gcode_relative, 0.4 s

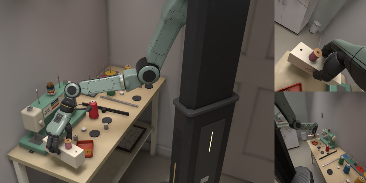R 194 536 122, 0 1 -100, -45 90 1, 52, tips 20 20 149, 31 91 150, 8 91 149, -13 52 67. Base. Camera -918 764 1102, 74 -41 -54, -48 -88 0

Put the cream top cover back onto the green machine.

G91 G1 X3.4 Y-1.2 Z84.6 A0.0 B0.1 C-0.8 S37.6
